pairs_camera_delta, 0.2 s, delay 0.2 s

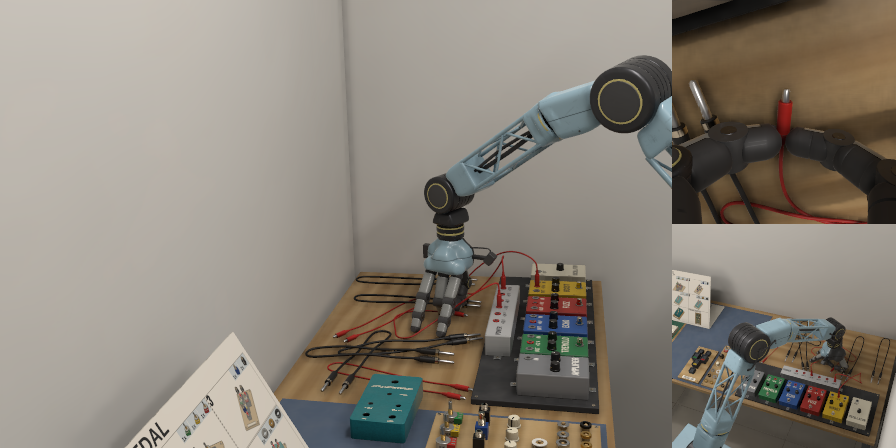R 258 195 1897, 6 95 30, -54 28 -79, 2, tips 0 -14 159, 30 117 164, 0 11 161, -30 116 164. Base. Camera 722, -5 -96 -27

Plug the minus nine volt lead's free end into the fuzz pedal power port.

position x=+1 y=-10 z=-2 rotation rx=+0.5 ry=+0.1 rz=-0.3 grip=-2 thumb thumb_x=+0 thumb_y=+5 thumb_z=-3 index index_x=+0 index_y=-11 index_z=+7 middle middle_x=+0 middle_y=-8 middle_z=-4 ring ring_x=+0 ring_y=-10 ring_z=+7
